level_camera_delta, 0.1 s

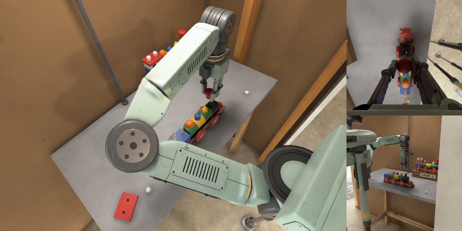R 89 491 456, -1 100 0, 73 0 -69, 34. Base. Camera 667, -7 81 59, 100 9 0

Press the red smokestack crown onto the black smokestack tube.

R516502509501500499491 B500500500
